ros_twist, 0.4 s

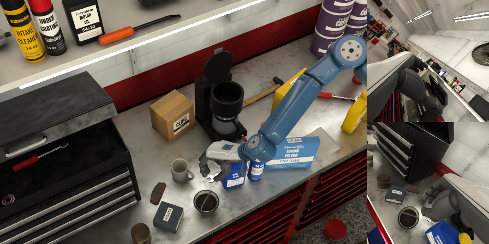R 783 -686 228, 24 -2 -97, 44 -89 12, 23, tips 21 44 176, 33 89 178, 9 89 178, -14 57 94, -30 55 85. L 743 89 680, 8 -99 6, -95 -10 -28, 136, tips 21 15 175, 30 -148 177, 6 -149 178, -18 -150 173, -40 -147 146. Camera 1228 -21 1530, -28 -57 -77, -88 48 -3

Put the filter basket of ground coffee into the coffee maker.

right_twist: {linear: {x: 0.049, y: 0.047, z: -0.153}, angular: {x: 0.20, y: -0.03, z: 0.19}}
right_gripper: {position: 0.024}
right_thumb: {thumb_x: 0.000, thumb_y: 0.000, thumb_z: 0.000}
right_index: {index_x: 0.000, index_y: 0.000, index_z: 0.000}
right_middle: {middle_x: 0.000, middle_y: 0.000, middle_z: 0.000}
right_ring: {ring_x: 0.000, ring_y: 0.000, ring_z: 0.000}
right_little: {little_x: 0.000, little_y: 0.000, little_z: 0.000}
left_twist: {linear: {x: 0.001, y: -0.002, z: -0.001}, angular: {x: 0.00, y: 0.00, z: 0.00}}
left_gripper: {position: 0.136}
left_thumb: {thumb_x: 0.000, thumb_y: 0.000, thumb_z: 0.000}
left_index: {index_x: 0.000, index_y: 0.000, index_z: 0.000}
left_middle: {middle_x: 0.000, middle_y: 0.000, middle_z: 0.000}
left_ring: {ring_x: 0.000, ring_y: 0.000, ring_z: 0.000}
left_little: {little_x: 0.000, little_y: 0.000, little_z: 0.000}
